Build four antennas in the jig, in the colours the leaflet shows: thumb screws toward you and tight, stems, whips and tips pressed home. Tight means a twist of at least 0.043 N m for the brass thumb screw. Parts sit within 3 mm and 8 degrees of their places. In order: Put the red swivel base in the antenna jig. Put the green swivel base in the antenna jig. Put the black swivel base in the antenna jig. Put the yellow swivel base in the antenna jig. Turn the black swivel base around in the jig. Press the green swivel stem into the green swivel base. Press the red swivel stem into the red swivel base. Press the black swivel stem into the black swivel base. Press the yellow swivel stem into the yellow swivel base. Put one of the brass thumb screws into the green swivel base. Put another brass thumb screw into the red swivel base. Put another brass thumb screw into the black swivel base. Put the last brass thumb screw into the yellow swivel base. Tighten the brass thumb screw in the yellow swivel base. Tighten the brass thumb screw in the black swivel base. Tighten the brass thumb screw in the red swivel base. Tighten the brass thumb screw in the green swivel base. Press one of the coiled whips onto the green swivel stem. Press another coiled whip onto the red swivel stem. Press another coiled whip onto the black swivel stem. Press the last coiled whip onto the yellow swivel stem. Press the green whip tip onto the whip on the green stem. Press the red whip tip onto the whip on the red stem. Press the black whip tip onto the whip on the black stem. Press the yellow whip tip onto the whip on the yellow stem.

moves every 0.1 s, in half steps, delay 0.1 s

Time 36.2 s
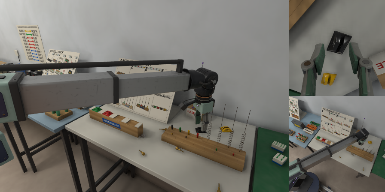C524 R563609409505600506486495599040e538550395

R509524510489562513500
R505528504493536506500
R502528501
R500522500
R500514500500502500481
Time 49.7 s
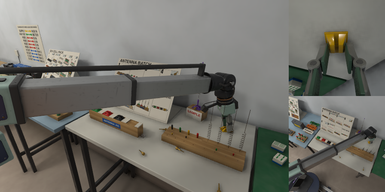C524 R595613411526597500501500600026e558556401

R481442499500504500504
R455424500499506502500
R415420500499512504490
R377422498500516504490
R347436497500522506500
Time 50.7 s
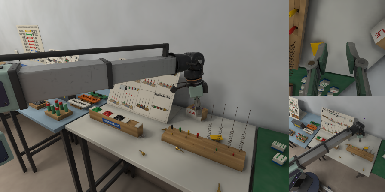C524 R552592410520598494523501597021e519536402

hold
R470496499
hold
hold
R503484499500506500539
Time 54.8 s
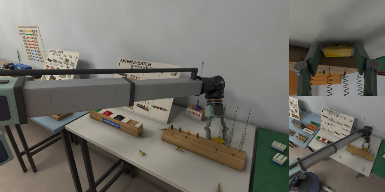C524 R575614392498584445600500496050e554563412

hold
hold
R500500500500500500492
hold
hold
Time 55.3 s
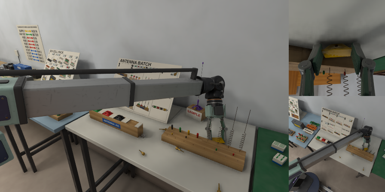C524 R575614392498584445600500496046e554563412

R500486500
R500470500
R500450500503500499500
R500436500504500495500
R500420500511502487500
R500404500521502478500
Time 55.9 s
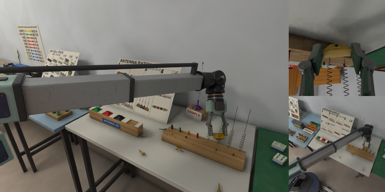C524 R575605392499585447600498496046e553555411

R499384502535504469500
R501366503548506458500
R499354504562508451500
R499346504572510446500
R495344502581512445500
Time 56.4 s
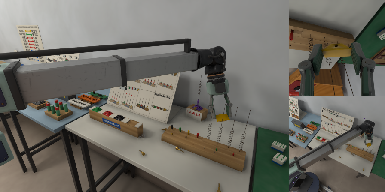C524 R575583393518594471597477489046e544534401

R492342499587512445500
R484348496592510449500
R476358491592510454500
R457390479590506461500
R437428468586504466500
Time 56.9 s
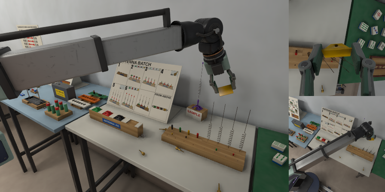C524 R571553392551582526583461460046e519509369

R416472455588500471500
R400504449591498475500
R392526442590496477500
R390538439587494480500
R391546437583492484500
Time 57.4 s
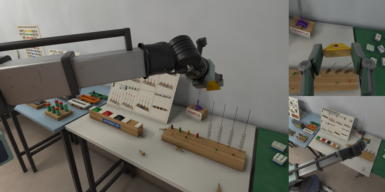C524 R553552383561545565579476443046e494527340

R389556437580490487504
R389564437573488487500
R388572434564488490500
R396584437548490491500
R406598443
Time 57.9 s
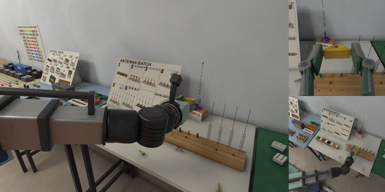C524 R532565371557506582582498443046e475557322

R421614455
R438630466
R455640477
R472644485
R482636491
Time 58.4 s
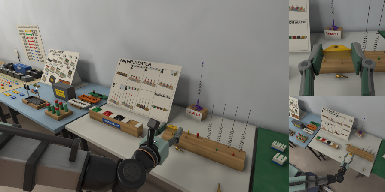C524 R520589364557499582582500443046e465580315

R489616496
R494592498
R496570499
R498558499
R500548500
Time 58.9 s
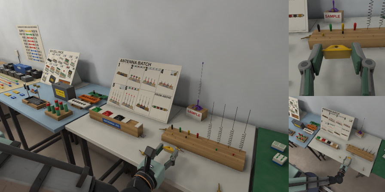C524 R518607363556500583583500444046e465595315

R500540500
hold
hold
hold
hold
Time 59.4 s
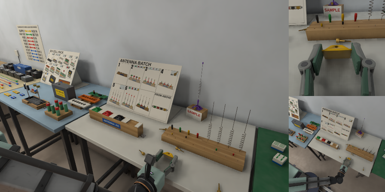C524 R518612363556500583583500444046e465600315

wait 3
R500502500
R500504500
R500506500500500500510
hold
R498504499
R497504497
R496506494
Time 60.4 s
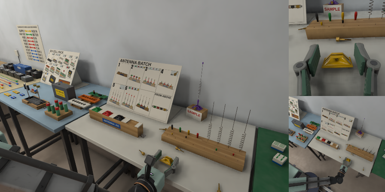C524 R518613363556500583583500444056e465600315

R495508492500500500490
R495508492
R496506494
R498504495
hold
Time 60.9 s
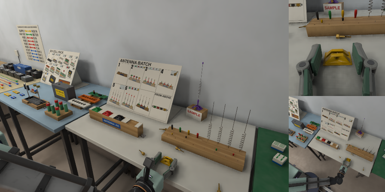C524 R517615362556500583583500444046e464602314

R499502497500500500517
hold
hold
R500500500
hold
